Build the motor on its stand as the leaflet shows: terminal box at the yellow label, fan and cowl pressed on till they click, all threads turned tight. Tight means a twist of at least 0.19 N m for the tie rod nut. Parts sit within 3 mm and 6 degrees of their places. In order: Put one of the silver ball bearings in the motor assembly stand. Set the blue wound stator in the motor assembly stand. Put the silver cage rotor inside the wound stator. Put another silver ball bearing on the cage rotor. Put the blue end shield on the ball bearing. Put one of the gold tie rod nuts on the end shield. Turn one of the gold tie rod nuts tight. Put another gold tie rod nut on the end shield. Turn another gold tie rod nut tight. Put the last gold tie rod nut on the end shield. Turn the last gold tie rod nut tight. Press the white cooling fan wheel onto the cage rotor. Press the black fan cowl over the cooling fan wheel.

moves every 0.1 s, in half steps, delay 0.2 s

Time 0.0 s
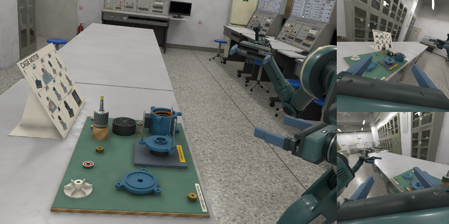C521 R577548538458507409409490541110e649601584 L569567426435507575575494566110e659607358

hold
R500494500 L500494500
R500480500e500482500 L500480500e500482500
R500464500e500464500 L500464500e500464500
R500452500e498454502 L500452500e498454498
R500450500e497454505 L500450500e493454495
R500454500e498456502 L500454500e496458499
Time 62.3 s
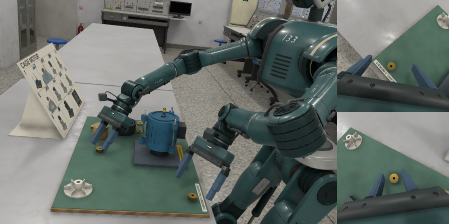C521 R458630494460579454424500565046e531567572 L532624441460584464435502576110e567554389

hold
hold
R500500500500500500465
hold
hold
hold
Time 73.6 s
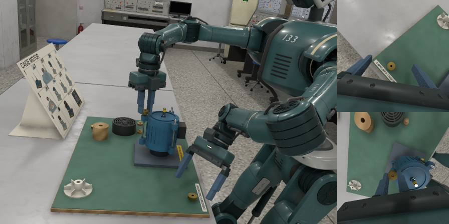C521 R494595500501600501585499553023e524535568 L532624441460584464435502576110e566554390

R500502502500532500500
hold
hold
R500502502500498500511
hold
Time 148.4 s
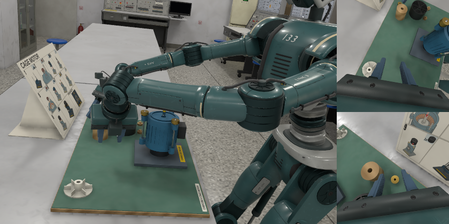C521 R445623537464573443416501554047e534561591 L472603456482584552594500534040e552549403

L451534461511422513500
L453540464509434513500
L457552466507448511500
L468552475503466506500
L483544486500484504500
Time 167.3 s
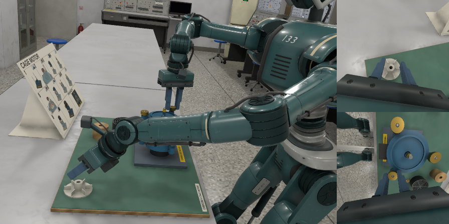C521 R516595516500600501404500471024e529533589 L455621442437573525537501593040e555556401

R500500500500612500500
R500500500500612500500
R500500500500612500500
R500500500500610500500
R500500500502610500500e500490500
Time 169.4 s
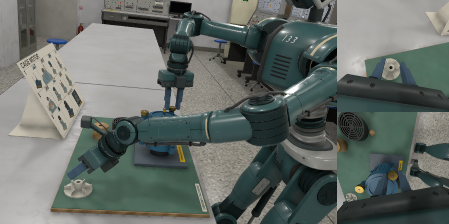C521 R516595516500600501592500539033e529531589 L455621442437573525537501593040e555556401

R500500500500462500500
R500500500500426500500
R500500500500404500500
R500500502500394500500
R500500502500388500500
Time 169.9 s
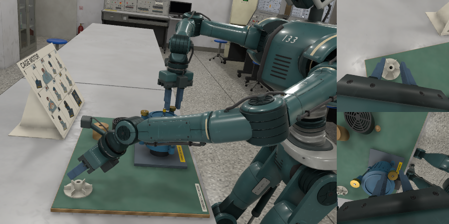C521 R516595516500600501572499570034e529531589 L455621442437573525537501593040e555556401

R500500500500388500500
R500500498500390500500
R500500498500388500500e500494500
R500500500500388500500
R500498500500388500500
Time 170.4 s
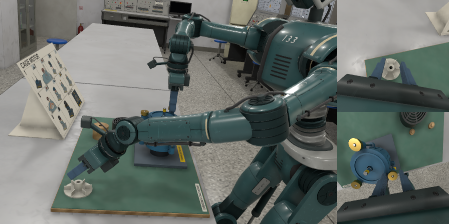C521 R516595516500600501487499599034e529532589 L455621442437573525537501593040e555556401

R500500500500388500500
R500500500500388500500
R500500500500388500500
R500500500500390500500
R500500500500390498500e500494500
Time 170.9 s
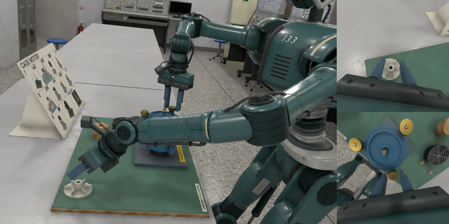C521 R516595516500600501407499538034e529532589 L455621442437573525537501593040e555556401

R500500500500388498500
R500500500500388500500
R500500500500388500500
R500500500500390500500
R500500500500390500500
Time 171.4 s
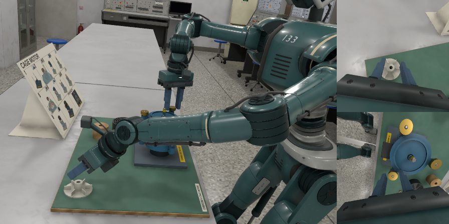C521 R516595516500600501421501439034e529532589 L455621442437573525537501593040e555555401

R500500500500388500500
R500500500500388500500
R500500500500388498500e500496500
R500500500500390498500
R500500500500396500500
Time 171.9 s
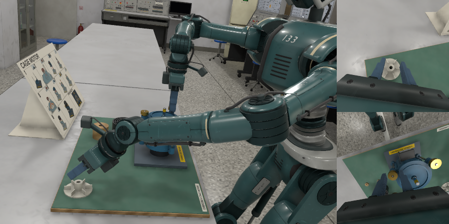C521 R516595516499600501513501401034e529534589 L455621442437573525537501593040e555555401

R500500500500410500500
R500500500500446500500
R500500500500480500500
hold
hold
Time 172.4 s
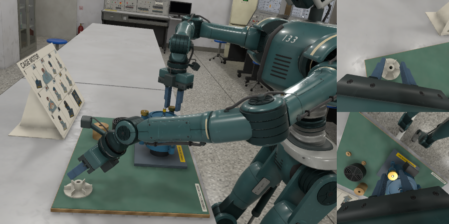C521 R516595516500600501583500444034e529534589 L455621442437573525537501593040e555556401

R500500500500502500477
hold
hold
R500500500
R500500500500506500500
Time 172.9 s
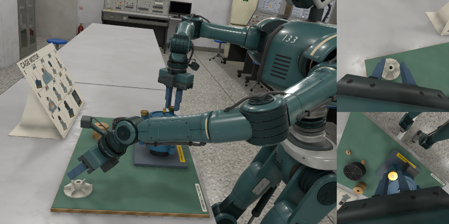C521 R516595516500600501583500444024e529534589 L455621442437573525537501593040e555556401

R500500500500538500500
R500500500500574500500
R500500500500596500500e500496500
R500500500500606500500
R500500500500610500500
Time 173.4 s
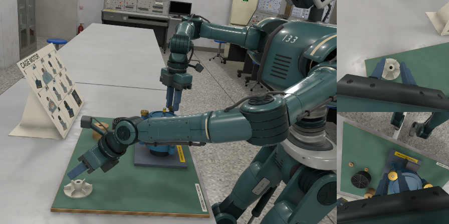C521 R516595516500600501556501417024e529534589 L455621442437573525537501593040e555556401

R500500500500612500500
R500500500500612500500e500492498
R500500500502612500500
R500500500502612500500
R500500500500612500500
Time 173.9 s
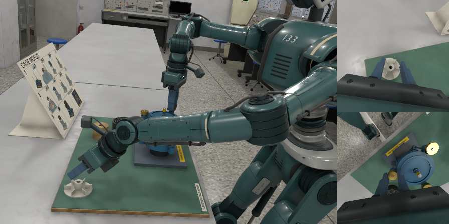C521 R516595516500600501448501414024e529532589 L455621442437573525537501593040e555556401

R500500500500612500500
R500500500500612500500
R500500500500612500500
R500500500500612500500
R500500500502610500500e498492496
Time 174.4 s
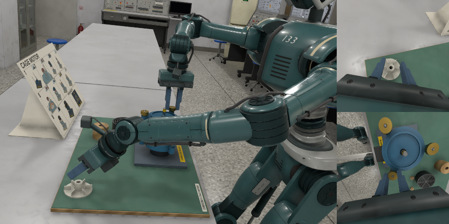C521 R516595516500600501400500502024e529533589 L455621442437573525537501593040e555556401

R500500500502612500500
R500500500500612502500
R500500500500612502500
R500500500500612500500
R500500500502612500500e500492500
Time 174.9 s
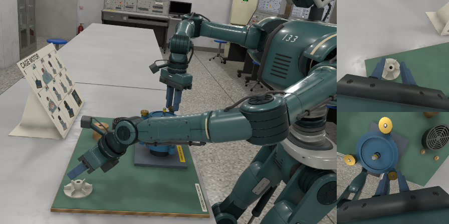C521 R516595516500600501442499582024e529532589 L455621442437573525537501593040e555555401

R500500500502612500500
R500500500500612500500
R500500500500612500500
R500500500500610500500
R500500500500602500500
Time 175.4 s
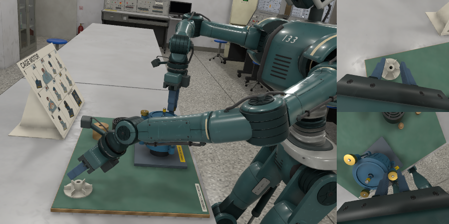C521 R516595516500600501542499591024e529532589 L455621442437573525537501593040e555556401

R500500500500590500500e500496500
R500500500500554500500
R500500500500520500500
hold
hold
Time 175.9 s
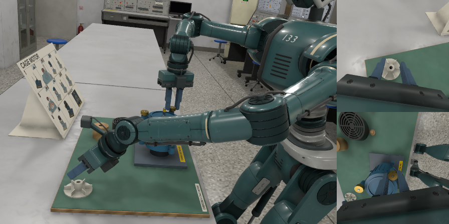C521 R516595516500600501592500539024e529531589 L455621442437573525537501593040e555555401

R500500500500498500510
hold
hold
hold
R500500500500494500500
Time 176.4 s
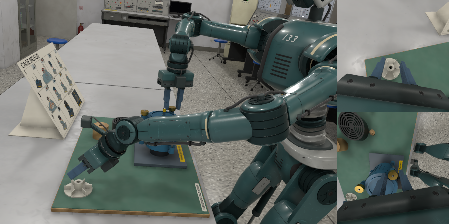C521 R516595516500600501592500539034e529531589 L455621442437573525537501593040e555555401

R500500500500462500500
R500500500500426500500
R500500500500404500500
R500500500500394500500
R500500500500390500500e500498500
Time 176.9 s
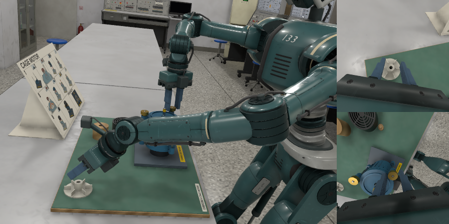C521 R516595516500600501564499577034e529532589 L455621442437573525537501593040e555555401

R500500500500390500500
R500500500500388500500
R500500500500388500500
R500500500500388500500
R500500500500388500500e500496500
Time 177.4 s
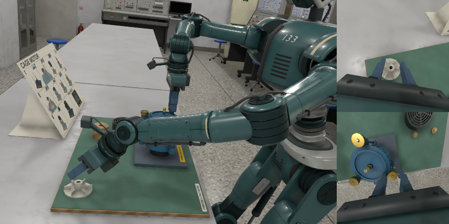C521 R516595516500600501476499597034e529532589 L455621442437573525537501593040e555555401

R500500500500390500500
R500500500500390500500
R500500500500388500500
R500500500500388500500
R500500500500388500500
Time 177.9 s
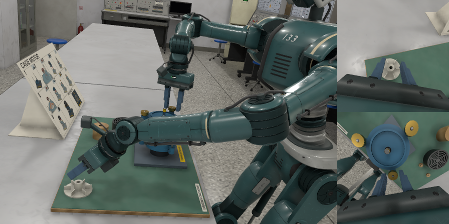C521 R516595516500600501402499518034e529532589 L455621442437573525537501593040e555555401

R500500500500388498500
R500500500500390498500
R500500500500390500500e500494498
R500500500500388500500
R500500500500388500500
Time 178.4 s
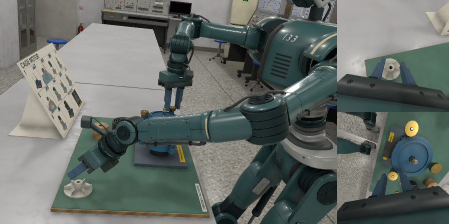C521 R516595516500600501427501431034e529533589 L455621442437573525537501593040e555555401

R500500500500388500500
R500500500500390500500
R500500500500390498500
R500500500500390500500
R500500500500396500500e500494500
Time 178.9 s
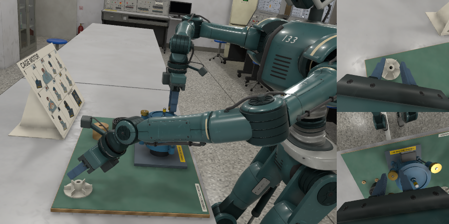C521 R516595516500600501523501403034e529533589 L455621442437573525537501593040e555556401

R500500500500410500500
R500500500500446500500
R500500500500480500500
hold
hold
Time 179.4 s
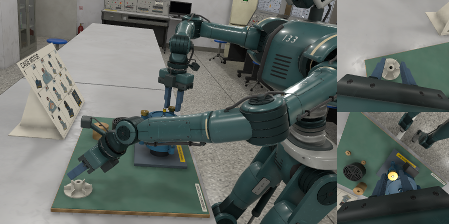C521 R516595516500600501583500444034e529533589 L455621442437573525537501593040e555555401

R500500500500502500477
hold
hold
hold
R500500500500506500500
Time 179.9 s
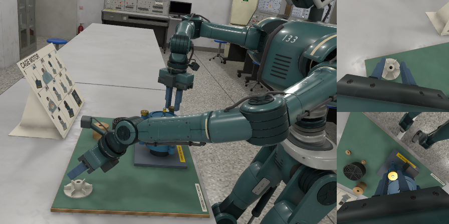C521 R516595516500600501583500444024e529533589 L455621442437573525537501593040e555555401

R500500500500538500500
R500500500500574500500
R500500500500596500500
R500500500500606500500
R500500500500610500500e500496500
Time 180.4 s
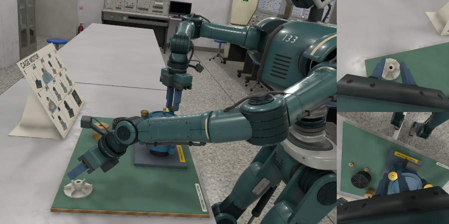C521 R516595516500600501556501417024e529533589 L455621442437573525537501593040e555555401

R500500500500612500500
R500500500500612500500
R500500500500612500500
R500500500500612500500e500496500
R500500500500612500500
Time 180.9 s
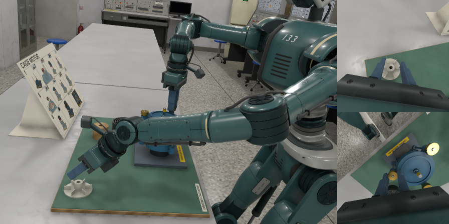C521 R516595516500600501458501409024e529533589 L455621442437573525537501593040e555555401

R500500500500612500500
R500500500502612500500
R500500500502612500500e500492500
R500500500500610500500
R500500500500612500500
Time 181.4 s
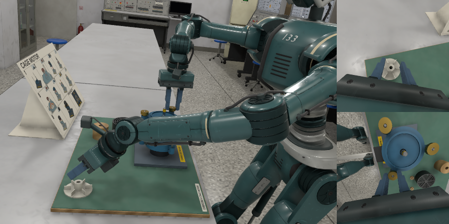C521 R516595516500600501400500491024e529533589 L455621442437573525537501593040e555555401

R500500500500612500500
R500500500500612500500
R500500500500612502500
R500500500500612502500e500494500
R500500500500612500500
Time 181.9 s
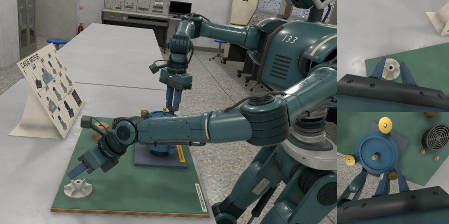C521 R516596516500600501442499582024e529533589 L455621442437573525537501593040e555556401

R500500500500610500500
R500500500500612500500
R500500500500612500500
R500500500500610500500e500492498
R500500500500602500500
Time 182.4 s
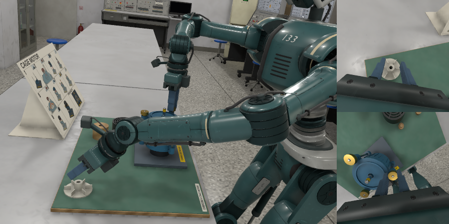C521 R516596516500600501551499586024e529532589 L455621442437573525537501593040e555555401

R500500500500590500500
R500500500500554500500
R500500500500520500500
hold
hold
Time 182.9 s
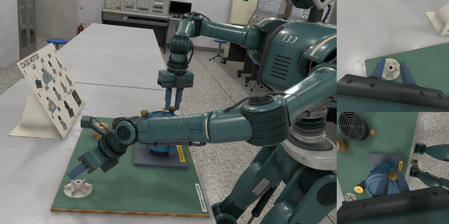C521 R516596516500600501592500539024e529531589 L455621442437573525537501593040e555556401

R500500500500500500510
hold
hold
hold
R500500500500492500500
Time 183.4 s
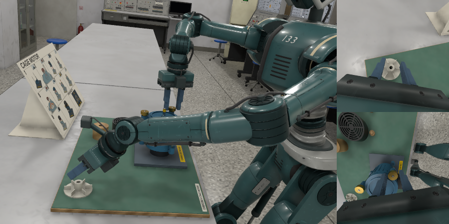C521 R516596516500600501592500538034e529531589 L455621442437573525537501593040e555556401

R500500500500460500500
R500500500500426500500
R500500500500404500500
R500500500500394500500
R500500500500390500500
